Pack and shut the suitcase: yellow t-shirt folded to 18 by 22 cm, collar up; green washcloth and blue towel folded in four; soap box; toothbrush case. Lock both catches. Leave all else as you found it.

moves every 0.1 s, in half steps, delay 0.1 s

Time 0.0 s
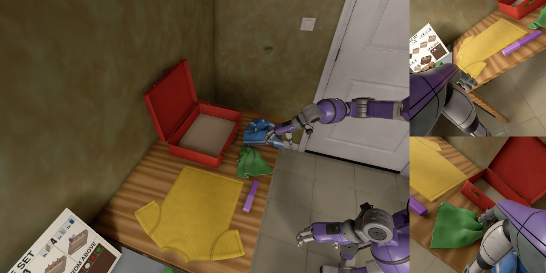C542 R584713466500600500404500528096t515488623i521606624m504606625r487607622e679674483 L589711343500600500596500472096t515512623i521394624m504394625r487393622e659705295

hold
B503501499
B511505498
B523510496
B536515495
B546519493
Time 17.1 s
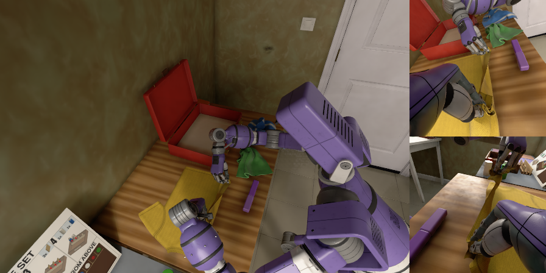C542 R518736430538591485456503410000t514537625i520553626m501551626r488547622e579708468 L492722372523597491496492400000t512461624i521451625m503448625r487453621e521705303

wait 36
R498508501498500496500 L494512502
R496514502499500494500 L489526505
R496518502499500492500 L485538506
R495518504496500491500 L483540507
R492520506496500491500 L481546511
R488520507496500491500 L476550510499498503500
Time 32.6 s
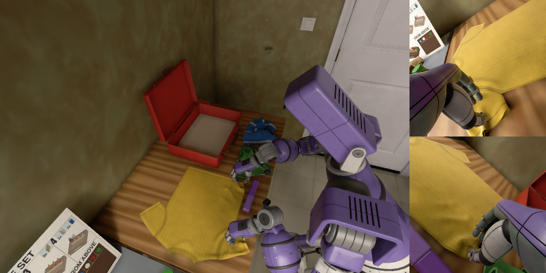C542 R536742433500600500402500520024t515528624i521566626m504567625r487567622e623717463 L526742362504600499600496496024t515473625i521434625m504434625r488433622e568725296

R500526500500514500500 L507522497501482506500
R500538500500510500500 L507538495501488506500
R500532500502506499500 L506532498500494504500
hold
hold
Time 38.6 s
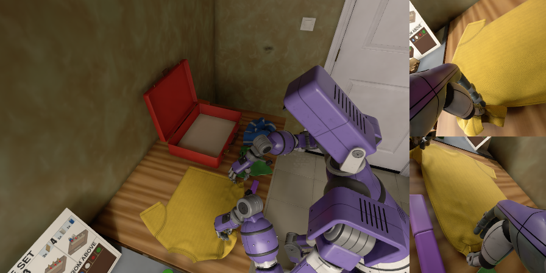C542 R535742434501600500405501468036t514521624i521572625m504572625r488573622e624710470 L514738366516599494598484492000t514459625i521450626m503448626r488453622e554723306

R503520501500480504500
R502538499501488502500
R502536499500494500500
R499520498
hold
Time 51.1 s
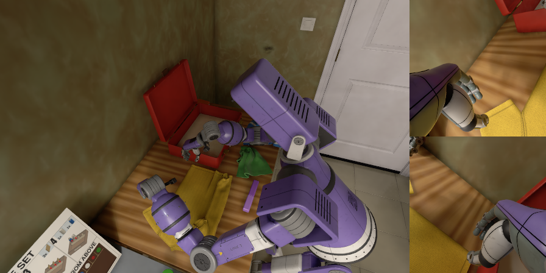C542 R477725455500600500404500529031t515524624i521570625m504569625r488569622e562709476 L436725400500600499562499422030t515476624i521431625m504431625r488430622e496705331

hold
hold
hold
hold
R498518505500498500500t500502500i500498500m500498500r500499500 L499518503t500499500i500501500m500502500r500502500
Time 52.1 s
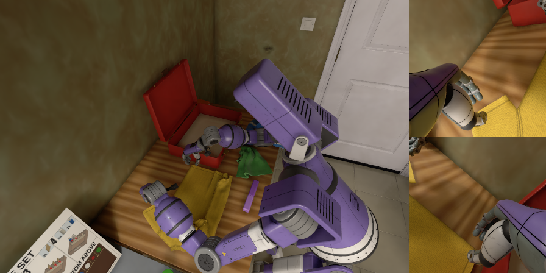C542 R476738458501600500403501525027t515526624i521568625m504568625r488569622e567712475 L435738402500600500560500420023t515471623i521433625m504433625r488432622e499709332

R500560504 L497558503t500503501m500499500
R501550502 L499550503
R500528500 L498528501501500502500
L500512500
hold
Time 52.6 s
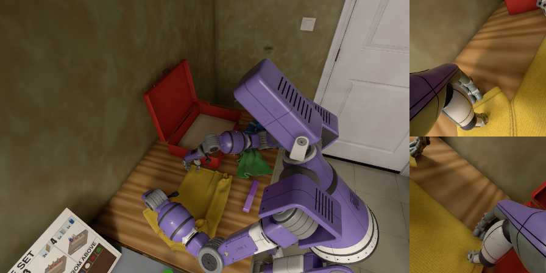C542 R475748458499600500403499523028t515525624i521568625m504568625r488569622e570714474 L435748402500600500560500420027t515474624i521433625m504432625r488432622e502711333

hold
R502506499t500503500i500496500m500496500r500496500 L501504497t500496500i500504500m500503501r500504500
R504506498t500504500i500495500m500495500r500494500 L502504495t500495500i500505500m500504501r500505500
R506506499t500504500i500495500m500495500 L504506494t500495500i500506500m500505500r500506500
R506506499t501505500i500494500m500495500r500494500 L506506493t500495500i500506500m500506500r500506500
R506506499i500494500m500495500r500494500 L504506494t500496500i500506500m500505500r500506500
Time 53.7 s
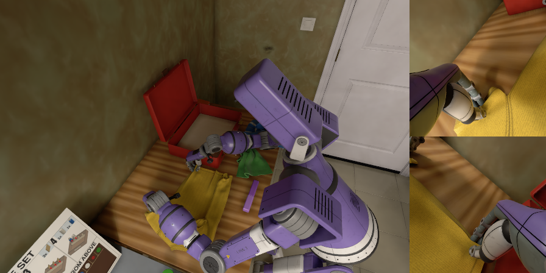C542 R478748458499600500403499524004t515534624i521553626m504554625r488552622e572715474 L436748401499600500560501420002t515463625i521447626m504445626r488448622e503712331

Rt500505500i500494499m500495500r500494499 L501506497t500494500i500507499m500506500r500505499
Rt500506500m500495500 Lt500492499m500506499
Rt501507498i500495498m500498499r500498500 Lt500496499i500504499m500504500
Rt502521492i499488495m500494496 Lt501483494i499510496m500504497
Rt504533485i497481491m501490494 Lt503470487i497517492m501508495
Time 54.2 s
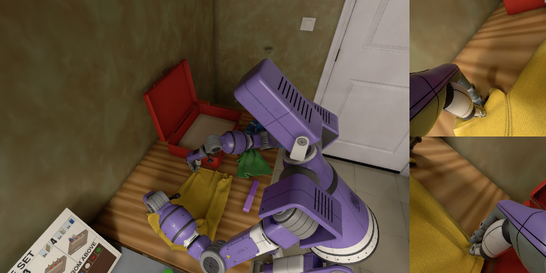C542 R478747458499600500403499524000t515535625i522548625m504550625r488547621e572715474 L436748401499600500560501420000t515462626i522449626m504450626r487453621e503712331

Rt505537482i496480490m501489494 Lt504461480i496523489m501510494
Lt504463481
Ri496480490 Li494520490
hold
Li496521489
Lt505464481
hold
R503504501502502499500 L505498496500496500500
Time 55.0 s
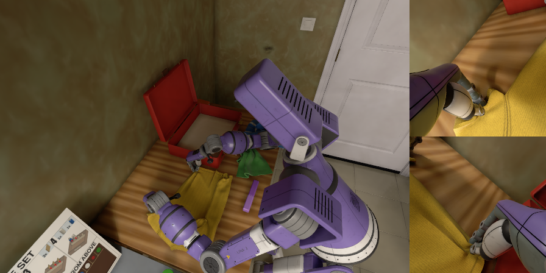C542 R478748457499600500403499524000t514536625i521549625m504549625r488547621e572715474 L436748400499600500560500420000t514459625i522450626m504449625r487453621e503712331

R504498500503502503500 L511488491501488502500
R504494500502502506500 L517478488503484503500
R506490499503502507500 L521472489504484505500
R508488499504504509500 L528472488502482506500
R508488499504504509500 L529474486502480506500m501512494
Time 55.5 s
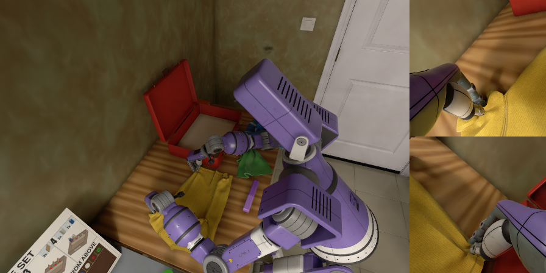C542 R478746457495600502403495525000t514537625i521549625m504549625r488547621e575715474 L440743398497600502568504427000t513459625i521450625m504448626r487453621e507715327

R507490497504504509500 L532476484504478505500
R509492496505504511500 L538480482505478507500i497520490
R514494496506504513500 L546482480505478507500
R517494495506504515500 L550482479505476507500
R519496494504506515500 L554482479506474508500
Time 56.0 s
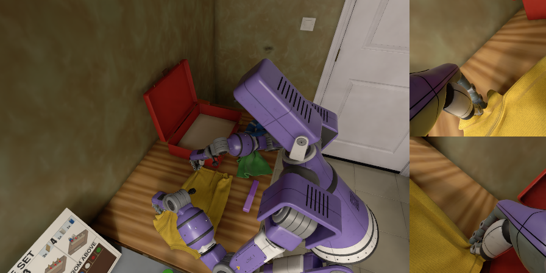C542 R481744457484598507406482529000t514537624i521549625m504549625r488547621e581717473 L451737393489599505582512444000t511457624i522453625m505446627r487453621e517721321

R519496494504506515500e533506497 L558490477506474508500
R521498493504506515500 L560496477508474508500t508467483
R522500491504504515500 L558500477508474508500
R522504491504502515500 L558506477508474509500
R522502491506502515500t506535483 L558508477508474509500
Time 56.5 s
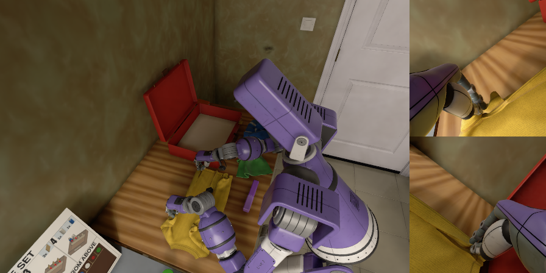C542 R486743455471595512410469531000t513537624i521549625m504549625r488547621e591719472 L466736388480598509591522466000t511456624i522453624m505446628r487453621e533728317

R520502491506504515500 L554508479510476509500
R520502491504504515500 L550510481509478507500m500515492
R518504492504504514500 L547512482508480508500
R517504495504502514500 L543512484507482506500e564502486
R517506493504502514500 L540514483507484506500e558498484
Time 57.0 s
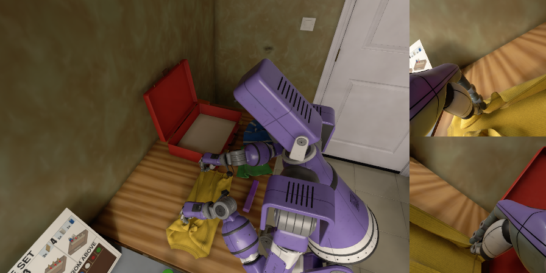C542 R490743453461590516416457532000t513537624i521549625m504549625r488547621e600721467 L477738383471595512594530484000t511456624i522453624m505445628r487453621e552730315

R517506493503502512500 L537516484507486506500
R515506494504504509500 L535518485506488504500
R514504496504504509500 L531518487506488504500
R509506496503502507500 L523512492503490503500
L512506497
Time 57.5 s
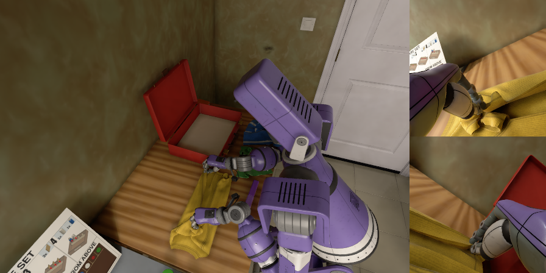C542 R494744452452586520421448533000t513537624i521549625m504550625r488547621e607722463 L486741380466593514594535497000t511456624i522453624m505445628r487453621e566729312

hold
hold
hold
hold
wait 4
R493496505498500496500 L483488505497506497500
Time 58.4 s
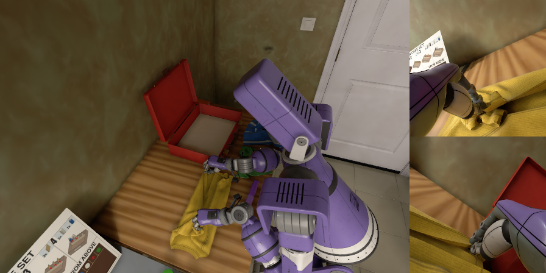C542 R494745452451585520421448533000t513537624i521549625m504550625r488547621e607723463 L487742379466593513594535498000t511456624i522453624m505445628r487453621e566729312

R485492506497500493500 L464476513495512493500
R480490509496498491500 L450470519492518491500
R477490508496498491500 L447472523489520490500
R474492511495498489500e459490526 L439476524489522490500e397498523
R471494513494496485500e451488528 L429480528489524490500
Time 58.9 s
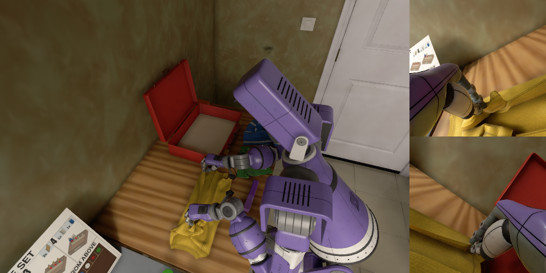C542 R490743453457589517418454533000t513537624i521549625m504550625r488547621e599722467 L477736383474596511595528484000t511456624i521453624m505445628r487453621e546731318

R467500514495496483500e448488525 L422488531488528488500
R467502514494496481500 L418492533488530488500
R467502514494496481500 L420494532489528490500
R471502513495496483500 L428500529492526492500
R474504511496496486500 L436512528494524492500
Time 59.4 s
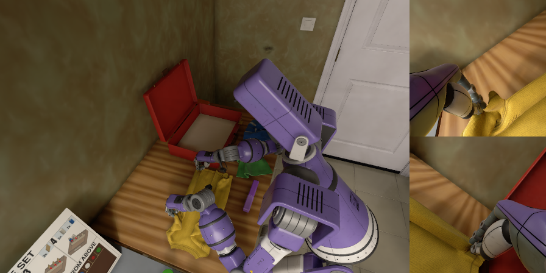C542 R482743457471595511411469532000t513537624i521548625m504549625r488547621e586719472 L457734391486599505590515459000t511455624i521454624m505445628r487453621e522724324

R478508509495496489500 L443524524495522493500
R482508508495498489500 L451532523496520495500
R485508506496500491500 L460532517498516496500
R491504504498500494500 L476522510498510496500
hold
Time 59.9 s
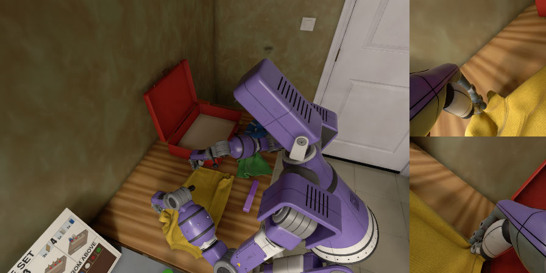C542 R477745458481598507407479532000t513537624i521548625m504549625r488547621e580717473 L444740396493600503582508444000t511455624i522454624m505445628r487453621e513720327

L501502502
L500502500501500502500
hold
hold
hold
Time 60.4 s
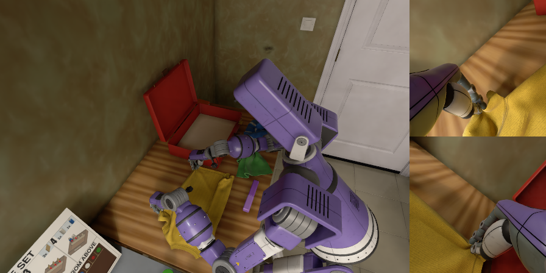C542 R477745459481598507407479532000t513537624i521548625m504549625r488547621e580717473 L444741397492600503582509443000t511455624i522454624m505445628r487453621e513720327

L480510513499504498500
R498502501502498499500 L460518524498510496500
L459518526497512497500
L469514518497512499500
R502498499501500502500 L492502506500506500500
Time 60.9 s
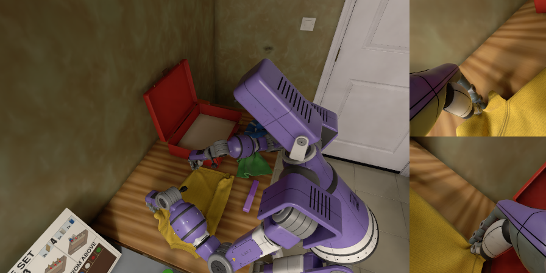C542 R477745459481598508407479531000t513537624i521548625m504549625r488547621e579717473 L437744401494600502578506438000t511455624i522454624m505445628r487453621e508716332

R506496498 L511490491501498502500
R510494498502500504500 L534476479503488503500
R514492496502500506500 L550468470504484505500
R517492495504502509500 L562470467505480507500
R518494492505502511500 L565476468506478508500
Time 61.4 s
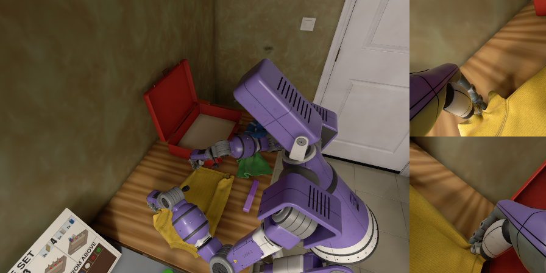C542 R479744458477597509408476531000t513537624i521548625m504549625r488547621e583718473 L444739397491600504582509443000t511455623i522453624m505445628r487453621e514720326

R521494493504502514500 L567482469506476508500
R523496492504502514500 L567488469506476508500
R525498492506502513500 L564494472508476509500
R525500492506502515500 L561502474509476511500
R523502492504502514500 L556506478509476511500
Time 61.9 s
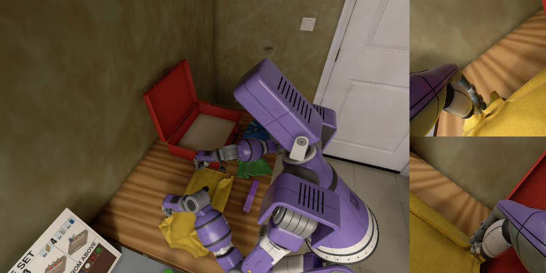C542 R485743456465593514413462531000t513537624i521548625m504550625r488547621e592720471 L462735389480598509591522464000t510452622i522454624m505447627r487453621e531727320

R523502492504502514500 L552510480508476509500e570516485
R521502493504502514500 L547510482510478509500t507475486i498512493
R521504493504502514500e536504487 L544510481510480509500
R520506491504504514500e533504486 L542512482508482508500
R520506491504504514500e533506479 L539516485508484508500t504501501i500494503m499507497r500496500
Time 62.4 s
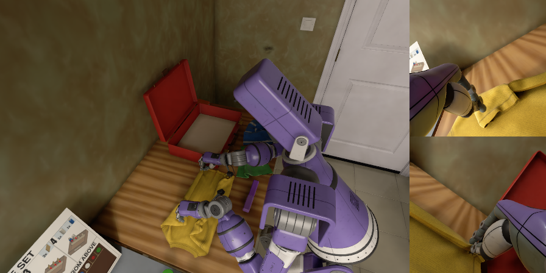C542 R490743454455587518419451531000t513537624i521548625m504550625r488547621e602721467 L474738384470595512594531484000t511449621i520460622m505445628r487453621e549731317

R520508491504504514500 L536518487508486508500t506489496i500500499m499510495
R518508492503502512500 L532518488507486506500t506490495i500501499
R511504495503502507500 L518510492t506494498i500499500m500509495
L508506499t504497498i501498501m501508496
L500502500500500500500t504501500i501496502m501506497
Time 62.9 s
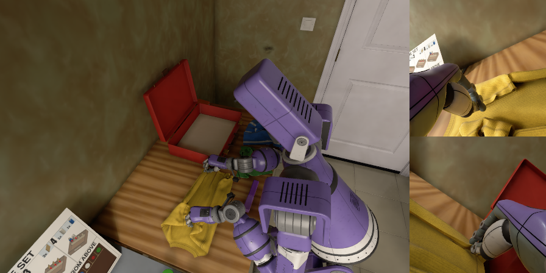C542 R493744453448583521424444532000t513537624i521548625m504550625r488547621e608722463 L480741382465593514593536494000t511449621i521458622m503445628r487449621e560730315

Lt503504501i502494503m501505498
Lm500505498
hold
Lt502503501i502495502
Lt502504501i502495502m500504498
hold
Lt501502501
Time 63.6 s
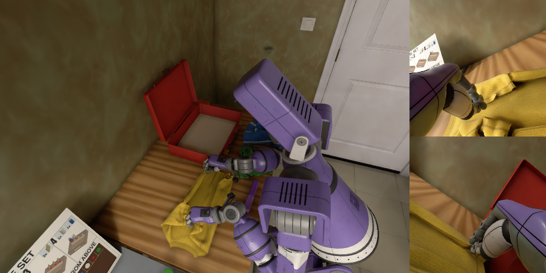C542 R493744453448583521424444532000t513537624i521548625m504550625r488547621e608722463 L480741382465593514593536494000t511452622i523453625m503446627r487449621e561730315

hold
hold
hold
Lt501502501
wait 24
L493494505501500502500t501504501i500498501m500502499r500499501
L487488510501502502500t501511502i501492502m499494500r500493501
L482486514499502503500t501521502i502483502m500487500r500486501
L480490515499502503500t501523501i501483501m500480501r500481500
L478494516499504503500t501516500i500484500m501487499r500487499
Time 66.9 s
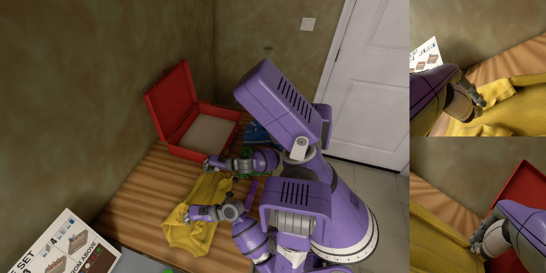C542 R493744453448583521423444532000t513537624i521548625m504550625r488547621e608722463 L477739384464592514593537493012t512467624i524442627m502437627r487439622e557731318

L475496517i499489499r500493499
L473504518501504502500t501502500i498494499m501500498
L474514520501502502500t501500500r500499500
L477520517500502504500
L480524513t501500500i499500500e487500499
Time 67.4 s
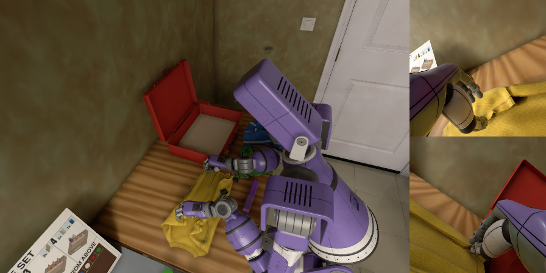C542 R493744453448583521423444532000t513537624i521548625m504550625r488547621e608722463 L470740388463592515592538491034t513478624i522429626m503428625r487429621e552732321

L483526507e491498495
L486524504t501500501i499500500m501500500
L486514502t501500501
L484506503
L487500501
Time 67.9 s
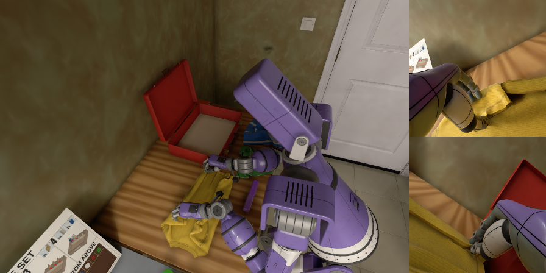C542 R493744453448583521424444532000t513537624i521548625m504550625r488547621e608722463 L466745390462591515591540490034t514478624i521429626m504428625r487429621e550732322

hold
hold
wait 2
L498502501t500494500i500506500m500505500r500504500
hold
L498502501t500494500i500506500m500505500r500505500
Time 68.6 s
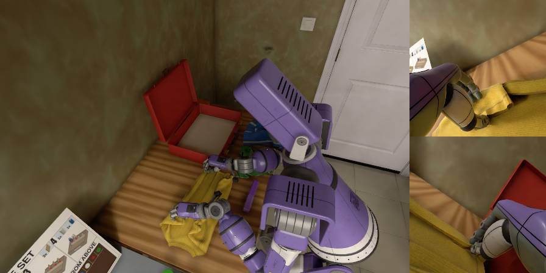C542 R493744453448583521424444532000t513537624i521548625m504550625r488547621e608722463 L465745390462591515591540490026t515474625i521433626m504432625r487431621e549732322

L498502501t500495500i500506500m500505500r500504500
L498504501t500495500i500506500m500505500r500504500
Lt500495500i500506500m500505500r500504500
L498502501t500495500i500506500m500505500r500504500
L497502499t500495500i500506500m500505500r500504500
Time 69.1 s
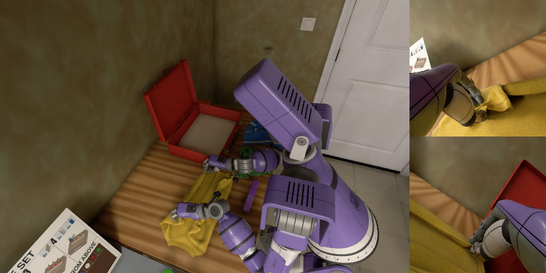C542 R493744453448583521424444532000t513537624i521548625m504550625r488547621e608722463 L464746390462591515591540490011t515467625i521442626m504439625r487438621e549732322

Lt500495500i500507500m500505500r500505500
L500502500t500495500i500507499m500505500r500505500
L498502501t500494500i500508499m500505500r500505500
L498502501t500494499i500506498m500505499r500505500
Lt500492499m500506499r500505500
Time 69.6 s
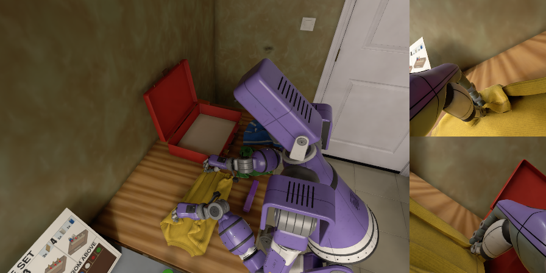C542 R493744453448583521424444532000t513537624i521548625m504550625r488547621e608722463 L464746390462591515591540490000t515462626i522450625m504448625r487446622e549732322

L500502500t500495499i499503499m500505500r500505500
Lt500496499m500504501r500505500
Lt501492497i499505498m500500499r500505500
Lt501485495i499509497m500502498
Lt502479492i499512495m500503497
